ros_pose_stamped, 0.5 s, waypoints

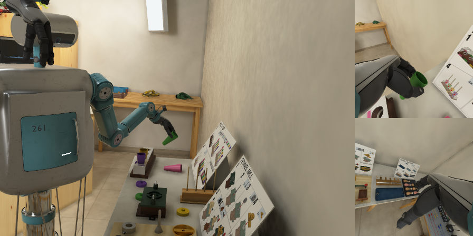R 438 -177 611, 0 0 -100, 100 0 0, 96, tips 15 -12 123, 21 106 124, 4 106 125. L -49 775 167, 55 25 -80, 52 -85 9, 35, tips 15 -20 124, 22 -72 125, 4 -70 125. Base. Camera 1221 -502 662, -68 70 -21, 70 71 7
right_pose: {position: {x: 0.4381, y: -0.1772, z: 0.6106}, orientation: {x: -0.707, y: -0.707, z: 0.001, w: 0.001}}
right_gripper: {position: 0.0960}
right_thumb: {thumb_x: 0.0150, thumb_y: -0.0120, thumb_z: 0.1231}
right_index: {index_x: 0.0212, index_y: 0.1056, index_z: 0.1243}
right_middle: {middle_x: 0.0040, middle_y: 0.1063, middle_z: 0.1253}
left_pose: {position: {x: -0.0489, y: 0.7746, z: 0.1668}, orientation: {x: -0.909, y: -0.272, z: -0.313, w: 0.044}}
left_gripper: {position: 0.0355}
left_thumb: {thumb_x: 0.0151, thumb_y: -0.0205, thumb_z: 0.1245}
left_index: {index_x: 0.0215, index_y: -0.0715, index_z: 0.1254}
left_middle: {middle_x: 0.0039, middle_y: -0.0704, middle_z: 0.1254}
base: {forward: 0.0000, left: 0.0000, turn_left: 0.000}

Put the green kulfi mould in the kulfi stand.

left_pose: {position: {x: -0.0841, y: 0.6923, z: 0.1708}, orientation: {x: -0.815, y: -0.155, z: -0.553, w: 0.075}}
left_gripper: {position: 0.0215}
left_thumb: {thumb_x: 0.0171, thumb_y: -0.0416, thumb_z: 0.1194}
left_index: {index_x: 0.0209, index_y: -0.0562, index_z: 0.1218}
left_middle: {middle_x: 0.0041, middle_y: -0.0632, middle_z: 0.1234}
base: {forward: -0.0001, left: 0.0001, turn_left: 0.000}
